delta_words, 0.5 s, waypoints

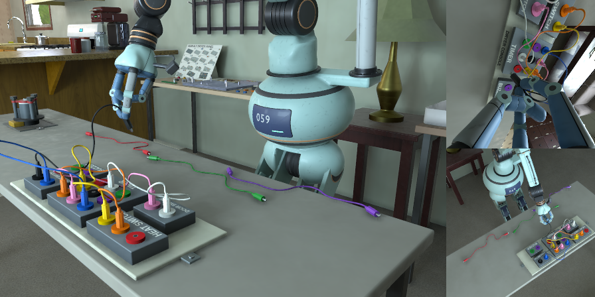R -213 170 850, -23 93 -29, -77 -35 -53, 15, tips 0 28 103, 9 3 144, -9 3 144. Base. Camera 1068, 0 28 96, 100 1 0

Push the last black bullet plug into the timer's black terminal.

R left 34 down 46 near 65 tipnear 7 cw 8 tipleft 16 close 4t500500499i485499492m514498492 B500500500
